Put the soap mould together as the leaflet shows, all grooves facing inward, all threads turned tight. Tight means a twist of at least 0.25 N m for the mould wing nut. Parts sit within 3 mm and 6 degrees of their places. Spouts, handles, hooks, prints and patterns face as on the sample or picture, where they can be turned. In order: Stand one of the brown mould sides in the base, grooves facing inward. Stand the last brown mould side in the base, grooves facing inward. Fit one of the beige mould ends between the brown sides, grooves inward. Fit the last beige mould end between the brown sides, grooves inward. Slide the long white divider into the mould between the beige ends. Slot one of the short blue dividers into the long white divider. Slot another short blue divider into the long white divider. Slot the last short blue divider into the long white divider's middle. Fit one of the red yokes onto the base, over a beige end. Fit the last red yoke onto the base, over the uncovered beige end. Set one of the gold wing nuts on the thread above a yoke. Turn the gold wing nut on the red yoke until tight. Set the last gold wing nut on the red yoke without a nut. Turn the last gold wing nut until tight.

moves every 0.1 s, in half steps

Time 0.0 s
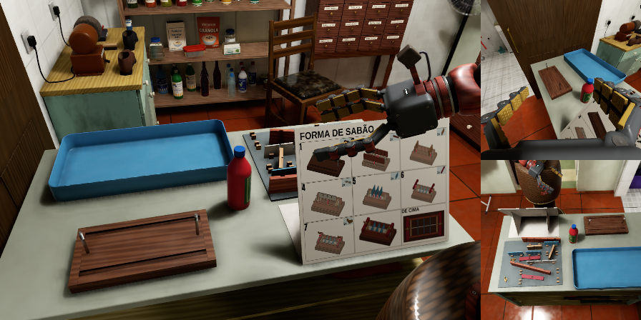C538 R531587379414546519522500598132e590463318

R502496499
B502495500
B507483500
R506498501 B513469500
B517459500
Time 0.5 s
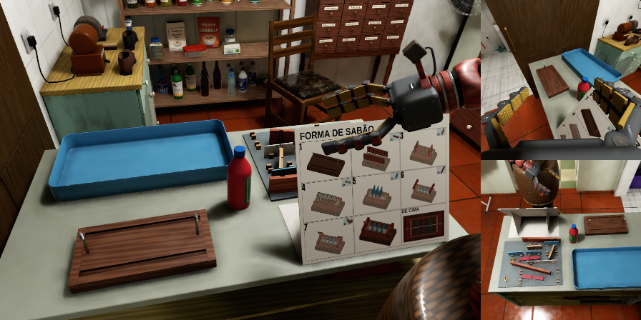C538 R537587386414547519522500598132e595463324

B518456499
B516463499
B510477500
hold
hold
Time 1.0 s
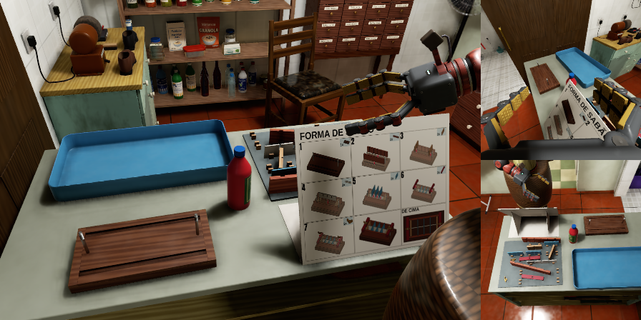C538 R547587397413546519522501598132e605463335

hold
hold
hold
hold
hold
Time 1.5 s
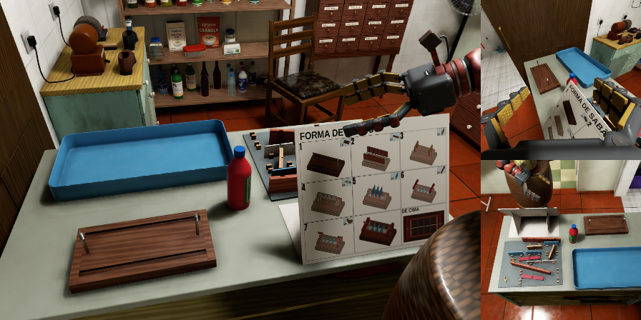C538 R546587397414546519522501598132e605463336

hold
hold
hold
R503500520500500500460
R505506542500500500460
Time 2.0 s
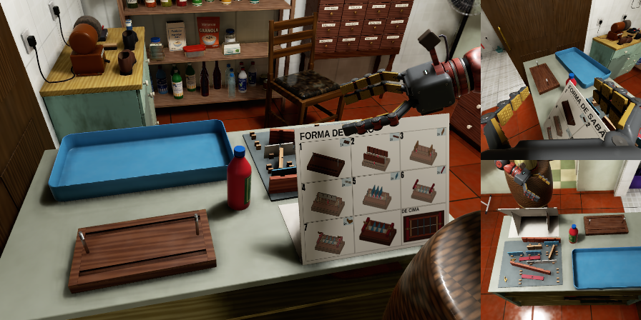C538 R546587400414547519522500598132e605463337

R506512570500498496460
R508514589499498494500
R510514602499496491460
R511516604498496489460
R510516602500498488460
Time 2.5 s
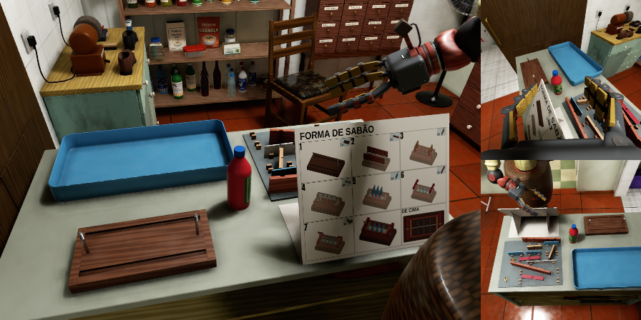C538 R548592425416553515518501598098e606468356

R509518601500498488460
R509522601500498488460
R507528602500498488460
R506536597500498488460
R507542595500496488460
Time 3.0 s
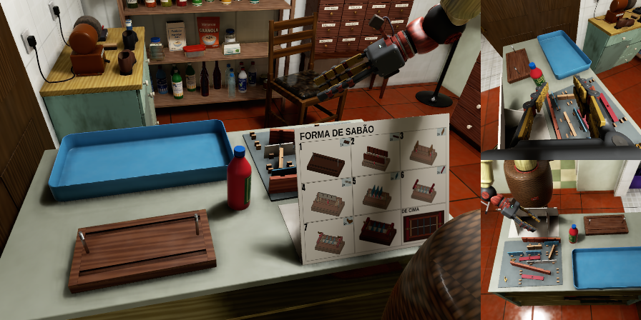C538 R549601452422561511514501599052e605476376

R507550590500496488500
R507556587500498488500
R506562581500498488500
R504570575501498487500
R504576571501498487500
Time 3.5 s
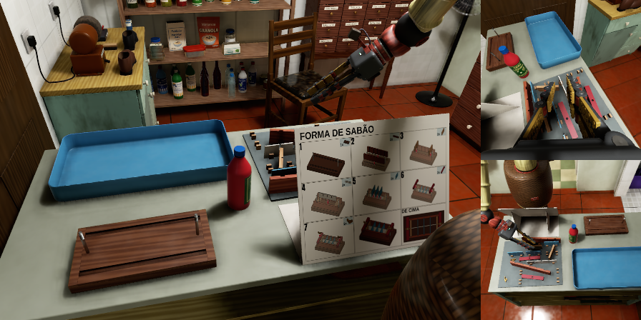C538 R550618475428569507510501600025e603492396

R504580563501498487500
R505582561500498488500
R503584557501498490500
R504582552502498492500
R503574543502498492500
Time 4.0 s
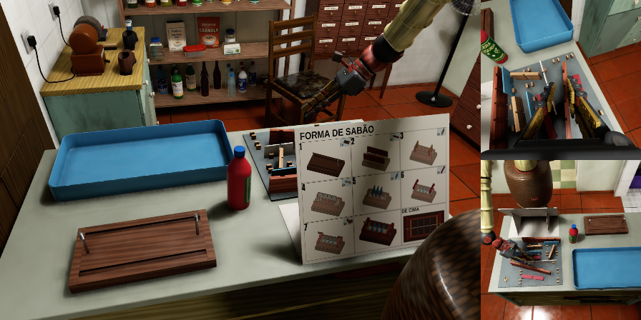C538 R551641491434575504506501600025e601513412

R502558529
R500540514
R499518503
hold
hold
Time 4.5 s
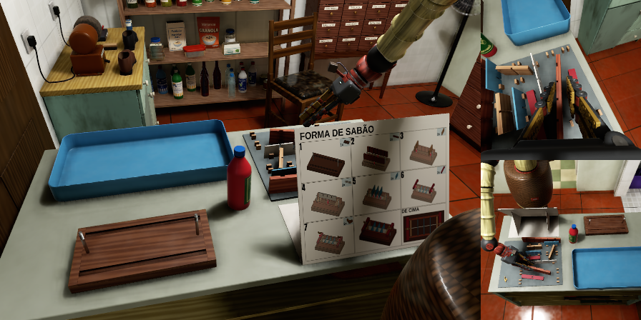C538 R551648494435576504506500600025e601522416

hold
R499498498
hold
hold
R500492496
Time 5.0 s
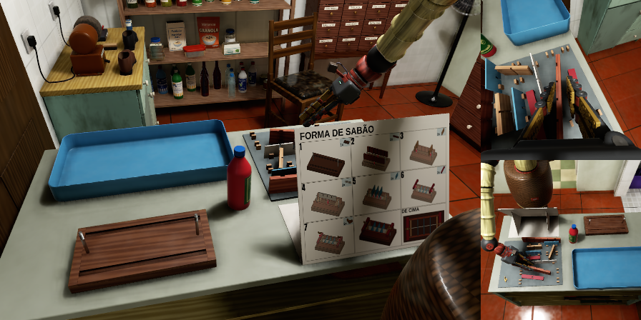C538 R551648494435576504507500600025e601522416

hold
hold
R499498498
hold
R497506495
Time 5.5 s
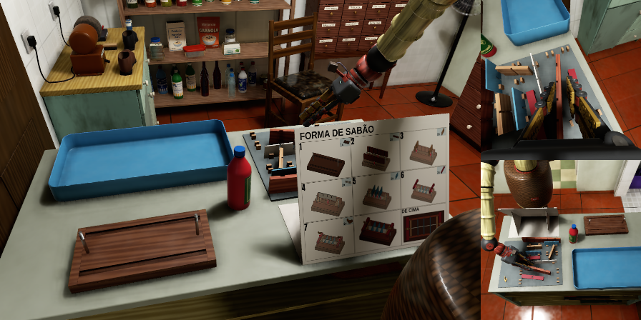C538 R551648494435576504507500600025e601522416

R492520491
R491536489
R494546494
R498546497
R500538496
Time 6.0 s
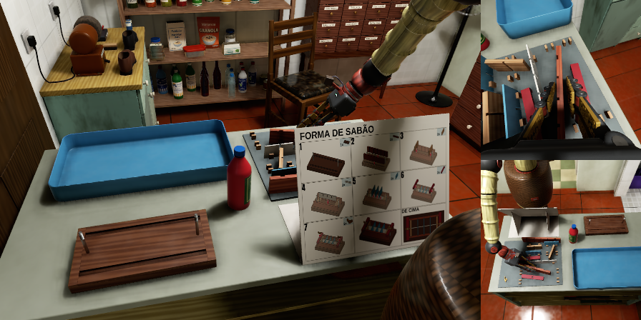C538 R550659493435576504506500600025e600529418

R499520498502500499500
R501506497
hold
hold
R499496498500500500475
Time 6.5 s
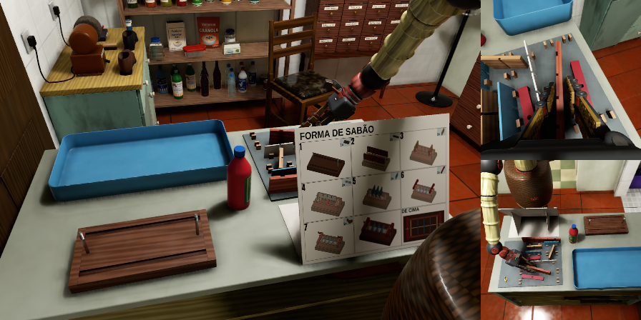C538 R550661493436576504506500600025e600531419

hold
hold
hold
hold
hold
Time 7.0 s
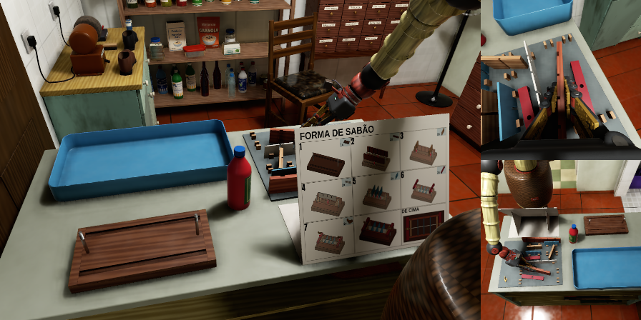C538 R550661493436576504506500600013e600531419

hold
hold
hold
hold
hold
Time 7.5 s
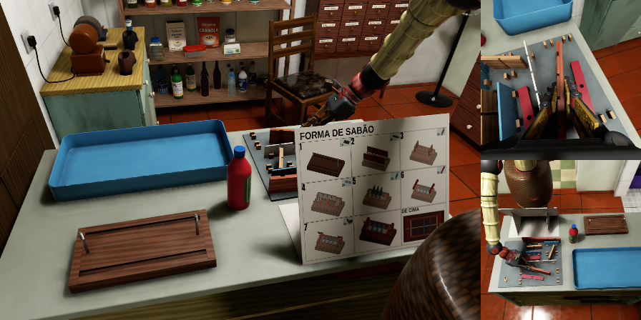C538 R550661493436576504506500600012e600531419

hold
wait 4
R500494496
hold
hold
hold
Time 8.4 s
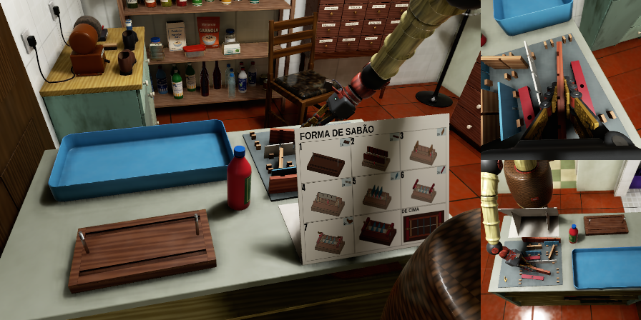C538 R550661493436576504506500600012e600531419

R501482497
R500468496
R499448498
R498436497
R499436498
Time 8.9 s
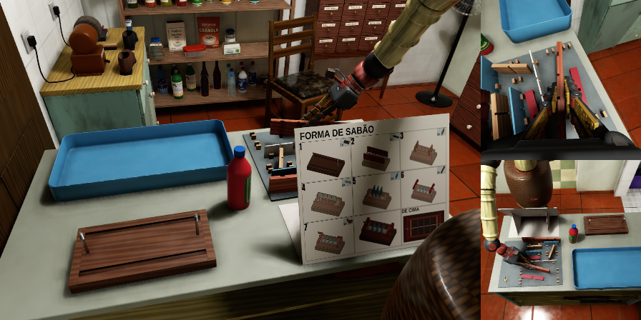C538 R550651493436576505507500600012e600524416

R500450496
R500472496
hold
hold
hold
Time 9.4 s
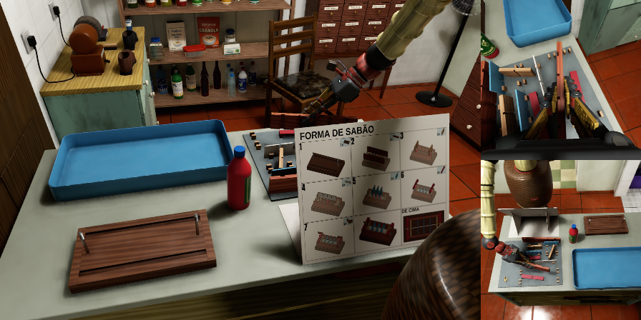C538 R550646493435576504506500600012e600520415

R491476496
R478460490
R450452480
R423458470500496500500
R403466466500494500500
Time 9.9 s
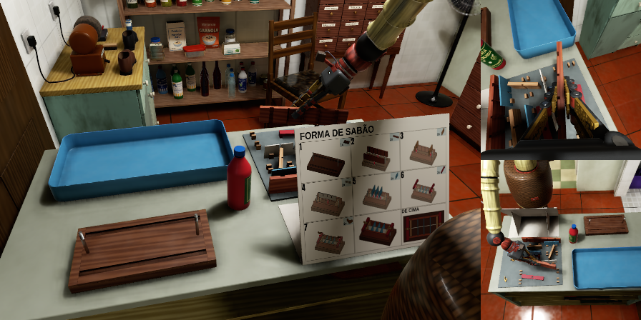C538 R538638489435576503505500600012e595513411

R401476465500494500500
R400484464500494500500
R400486464500494500500
R398490462500494500500
R398490465501494502500
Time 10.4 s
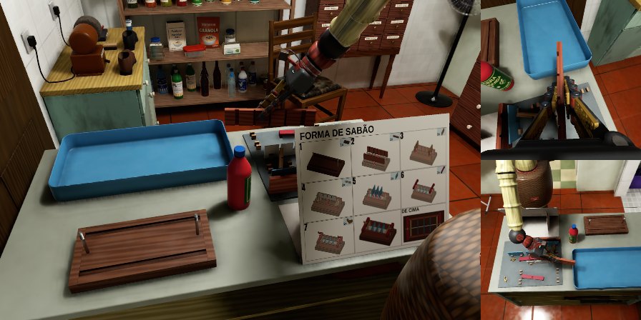C538 R510635479436577500499500600012e580509407

R398490465501494502500
R400490464501494502500
R400490464500494500500
R400490464500494500500
R401490465501494502500
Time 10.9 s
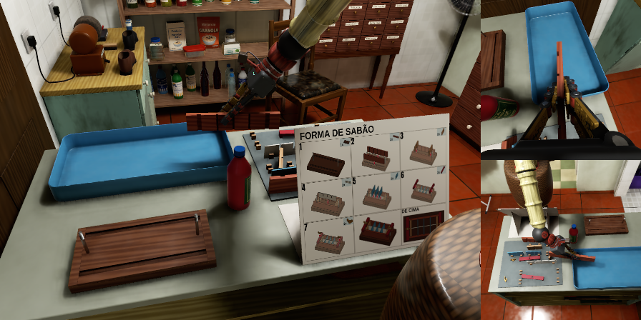C538 R483634470436577496494500600012e565510402

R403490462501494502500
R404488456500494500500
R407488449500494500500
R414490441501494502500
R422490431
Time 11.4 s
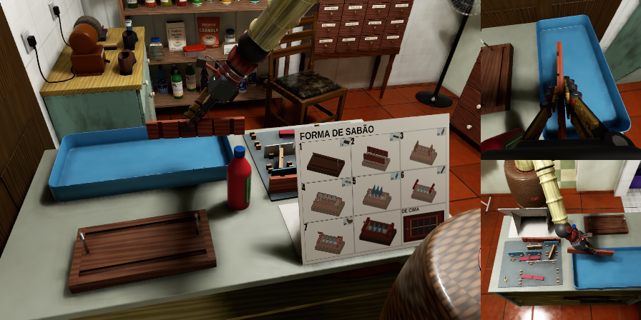C538 R458632456436577493488499599012e551512396

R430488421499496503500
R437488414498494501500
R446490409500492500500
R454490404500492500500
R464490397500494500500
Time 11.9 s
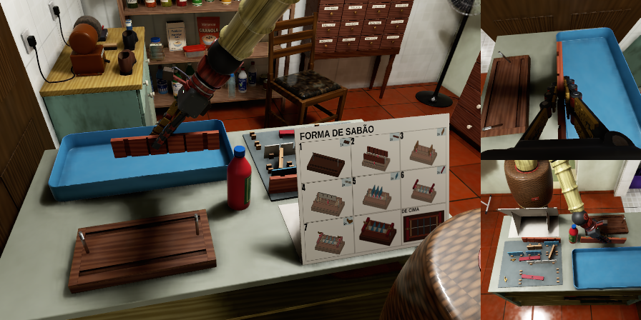C538 R443631433437577490483499599012e542507385

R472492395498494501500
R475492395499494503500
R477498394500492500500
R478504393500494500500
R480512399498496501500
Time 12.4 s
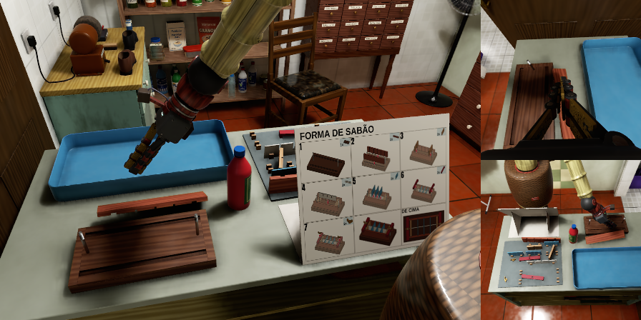C538 R436632405437577487479499598000e537502371

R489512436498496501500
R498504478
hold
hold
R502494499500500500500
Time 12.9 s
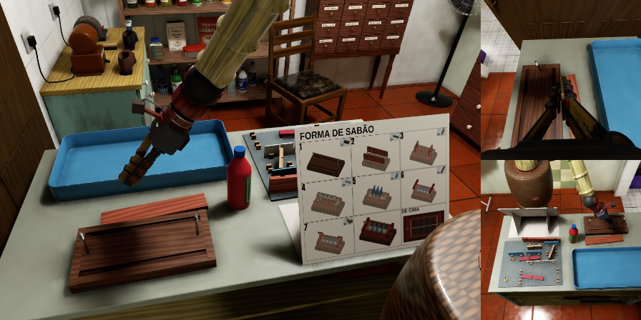C538 R435633400437576486477500597000e536502368

hold
hold
hold
R517504508501500497540
R532514518502498492540
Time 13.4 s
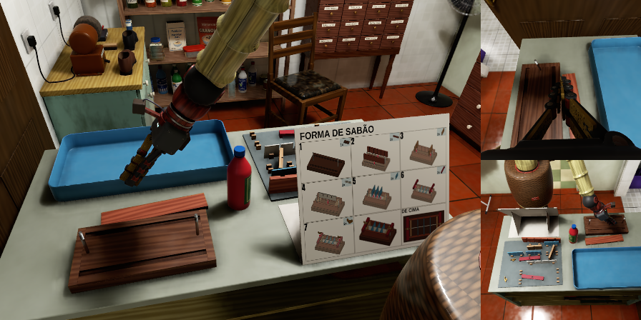C538 R436634401439578486477500597000e536502368

R546522528504498481540
R553526533507496470540
R557530535508496464540
R558532537508496464540
R558530537510496463540
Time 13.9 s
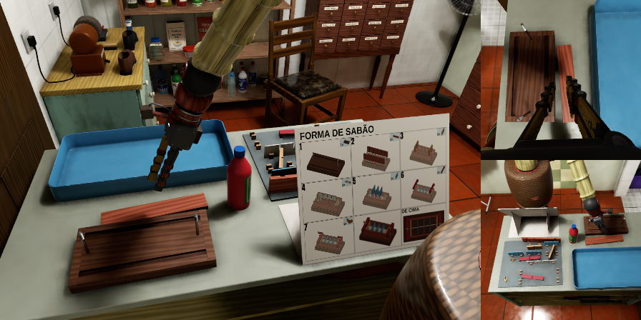C538 R449642410462592489474500596028e534502373

R561530537510496463540
R558530537510496463500
R558532537511496465500
R552534534512496467500
R544534529511498469500
